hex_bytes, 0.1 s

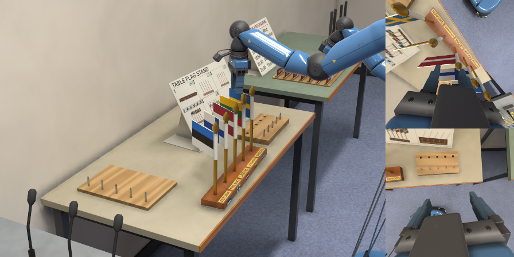R 553 771 2417, -33 90 28, 37 -15 92, 94. L 163 736 2052, -2 100 0, 22 1 -98, 45. Base. Camera 1865, 0 40 92, 100 1 0

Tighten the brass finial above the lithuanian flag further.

80080080080080080000087079880E7E58215ED842800800800
